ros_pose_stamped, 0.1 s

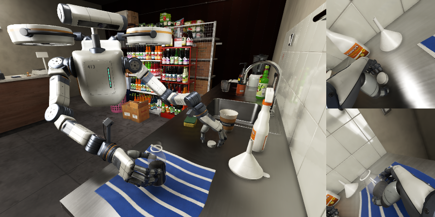R 543 211 70, -2 95 -30, 100 2 0, 57, tips 15 11 124, 21 82 126, 4 83 125, -12 79 122, -27 82 109. L 404 499 17, -1 0 -100, -60 -80 0, 53, tips 15 -13 124, 21 -81 125, 4 -81 126, -12 -82 122, -28 -84 109. Camera 922 162 415, -91 19 -36, 21 98 -2
right_pose: {position: {x: 0.5433, y: 0.2108, z: 0.0699}, orientation: {x: -0.563, y: -0.576, z: -0.416, w: 0.423}}
right_gripper: {position: 0.0570}
right_thumb: {thumb_x: 0.0151, thumb_y: 0.0106, thumb_z: 0.1243}
right_index: {index_x: 0.0209, index_y: 0.0821, index_z: 0.1257}
right_middle: {middle_x: 0.0042, middle_y: 0.0830, middle_z: 0.1255}
right_ring: {ring_x: -0.0124, ring_y: 0.0788, ring_z: 0.1218}
right_little: {little_x: -0.0273, little_y: 0.0823, little_z: 0.1093}
left_pose: {position: {x: 0.4035, y: 0.4995, z: 0.0174}, orientation: {x: 0.949, y: -0.316, z: -0.003, w: 0.000}}
left_gripper: {position: 0.0531}
left_thumb: {thumb_x: 0.0152, thumb_y: -0.0131, thumb_z: 0.1244}
left_index: {index_x: 0.0208, index_y: -0.0809, index_z: 0.1252}
left_middle: {middle_x: 0.0040, middle_y: -0.0814, middle_z: 0.1257}
left_ring: {ring_x: -0.0123, ring_y: -0.0817, ring_z: 0.1217}
left_little: {little_x: -0.0275, little_y: -0.0836, little_z: 0.1090}

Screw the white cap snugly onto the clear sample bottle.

right_pose: {position: {x: 0.5431, y: 0.2109, z: 0.0700}, orientation: {x: -0.563, y: -0.575, z: -0.416, w: 0.423}}
right_gripper: {position: 0.0375}
right_thumb: {thumb_x: 0.0166, thumb_y: 0.0400, thumb_z: 0.1193}
right_index: {index_x: 0.0209, index_y: 0.0682, index_z: 0.1241}
right_middle: {middle_x: 0.0042, middle_y: 0.0750, middle_z: 0.1239}
right_ring: {ring_x: -0.0124, ring_y: 0.0749, ring_z: 0.1208}
right_little: {little_x: -0.0272, little_y: 0.0799, little_z: 0.1093}
left_pose: {position: {x: 0.4033, y: 0.4995, z: 0.0176}, orientation: {x: 0.949, y: -0.316, z: -0.003, w: 0.000}}
left_gripper: {position: 0.0538}
left_thumb: {thumb_x: 0.0153, thumb_y: -0.0122, thumb_z: 0.1244}
left_index: {index_x: 0.0208, index_y: -0.0807, index_z: 0.1254}
left_middle: {middle_x: 0.0040, middle_y: -0.0818, middle_z: 0.1256}
left_ring: {ring_x: -0.0123, ring_y: -0.0815, ring_z: 0.1217}
left_little: {little_x: -0.0275, little_y: -0.0837, little_z: 0.1089}
